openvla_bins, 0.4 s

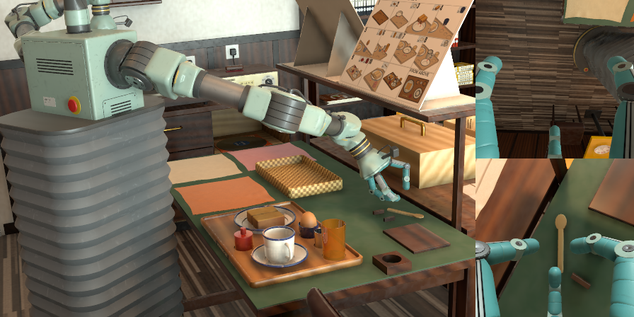R 437 102 1762, 63 77 4, -77 63 -11, 44, tips 0 -30 134, 26 15 134, -25 15 134. L -450 -342 2230, 6 95 30, 78 14 -60, 142, tips 0 82 147, 71 -41 147, -71 -41 147. Base. Camera 702, -6 -95 -30

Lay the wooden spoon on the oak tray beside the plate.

127 128 130 143 153 133 52 128 131 128 124 125 128 131 127 128 128 128 128 128 128 128 255 128 128 128 128 128 128 128 128 128 128 128 128
